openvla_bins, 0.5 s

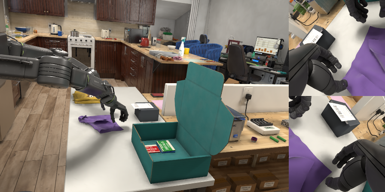R -134 118 1087, -8 94 33, 77 -15 62, 28, tips 12 19 105, 18 60 105, 4 60 105, -11 60 102, -24 61 92. L -205 70 1207, -7 95 32, -100 -6 -4, 24, tips 13 -22 104, 17 -59 105, 3 -58 105, -11 -59 102, -23 -60 92. Base. Camera 1302, 9 -95 -31

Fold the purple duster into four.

124 148 136 127 140 132 89 128 128 128 128 128 128 128 128 128 128 128 128 128 128 128 125 149 130 126 128 126 65 128 127 128 128 130 128 128 129 128 128 130 128 128 130 128 128 128 128
